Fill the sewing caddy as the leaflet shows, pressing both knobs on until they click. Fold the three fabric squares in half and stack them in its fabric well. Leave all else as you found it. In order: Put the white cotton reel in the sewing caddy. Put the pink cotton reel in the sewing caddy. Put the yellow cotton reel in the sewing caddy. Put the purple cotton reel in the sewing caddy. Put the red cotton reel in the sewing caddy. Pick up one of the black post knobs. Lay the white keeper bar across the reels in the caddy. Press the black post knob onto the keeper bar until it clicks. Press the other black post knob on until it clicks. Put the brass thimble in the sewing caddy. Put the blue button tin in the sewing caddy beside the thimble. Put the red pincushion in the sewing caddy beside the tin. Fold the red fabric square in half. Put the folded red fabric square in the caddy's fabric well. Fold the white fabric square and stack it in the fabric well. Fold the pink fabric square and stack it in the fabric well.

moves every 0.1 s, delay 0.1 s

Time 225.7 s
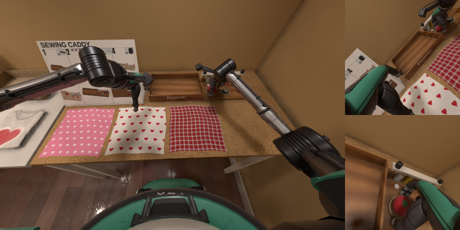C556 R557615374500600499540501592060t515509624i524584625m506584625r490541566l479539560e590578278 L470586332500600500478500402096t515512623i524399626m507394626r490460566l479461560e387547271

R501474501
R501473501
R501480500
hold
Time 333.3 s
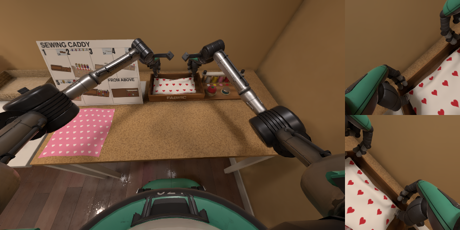C556 R528600393500599510474490596019t515530624i524564626m506564625r490540566l478539560e573573291 L478598392500599511492511401019t515470624i524436626m506437625r490460566l478461559e425556295

R501490466496500500500 L501490465496500499500e477499492
R501495464 L501495463496500500500
R501498463497500500500 L501498462497500500500
R501499462496500500500e518507484 L501499462497500500500
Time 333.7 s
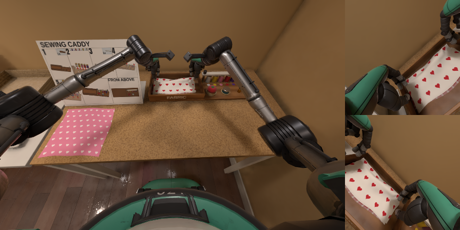C556 R529596378500600507474494596019t515530624i524564626m506564625r490540566l478539560e580576286 L479594377500600506492506401019t515470624i524436626m506437625r490460566l478461559e416556291

R500500462 L500500462496500500500
R499500463497499500500 L499500463
R495502463497500500500 L495502464497500500500
R491503464 L490503464
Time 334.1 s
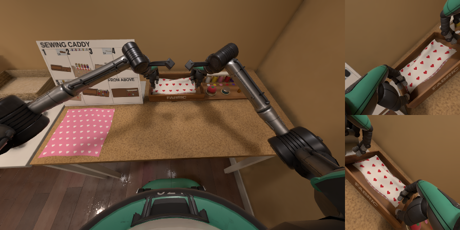C556 R529596362500600503474497596019t515530624i524564626m506564625r490540566l478539560e587580279 L478594361500600503492503400019t515470624i524436626m506437625r490460566l478461559e408558286

R487505465498500499500 L487504464e476499482
R486505465498500499500 L485505465498500500500e476497480
R486505465498501500500 L484506465e477498479
R486505466 L485506466e478498478
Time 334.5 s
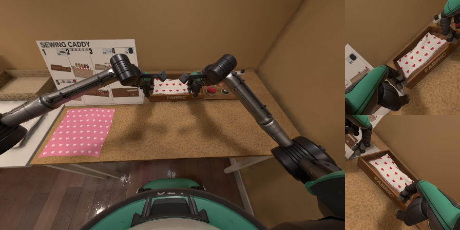C556 R524598347500600501475499597019t515530624i524564626m506564625r490540566l478539560e589584273 L473596346500600501492501400019t515470624i524436626m506437625r490460566l478461559e398558278

R489505472 L488505472498501500500
R492502481499500500500 L492502481
R496502490 L496502490499500500500
hold
